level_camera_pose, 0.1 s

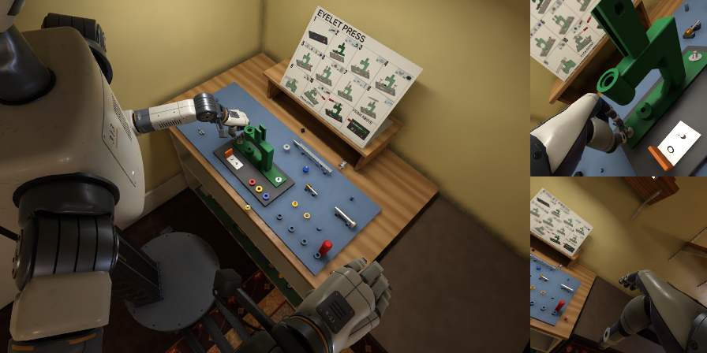R 135 477 84, 27 94 21, 75 -35 56, 96, tips 15 -12 123, 21 106 124, 4 106 125, -13 107 122, -28 104 102. L -54 884 711, 2 100 5, -90 3 -44, 3, tips 15 -34 124, 16 -59 125, 6 -45 63, -11 -43 56, -22 -42 51. Base. Camera 961, 4 86 52, 100 -5 0
R534619271527594521575465556096t500500500i500500500m500500500r500500500l500500500 L486721428502600505410503456003t500500500i500500500m500500500r500500500l500500500 B500500500

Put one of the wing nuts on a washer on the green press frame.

L486722428503600503410504457000t501487496i502512496r500501500
